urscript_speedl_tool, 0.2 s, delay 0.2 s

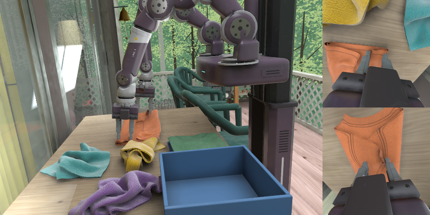R -112 329 1200, -14 99 0, 99 13 8, 51. L -167 341 902, -14 99 -1, -99 -14 -5, 36. Base. Camera 373, -2 26 97, 100 8 0

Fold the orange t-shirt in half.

speedl(in_tool([-0.003, 0.013, 0.010, -0.51, -0.06, -0.04]), a=5) # right
rq_move(117) # right
speedl(in_tool([-0.002, -0.002, -0.053, 0.03, -0.05, 0.12]), a=5) # left
rq_move(157) # left
set_base([0.000, 0.000, 0.00])
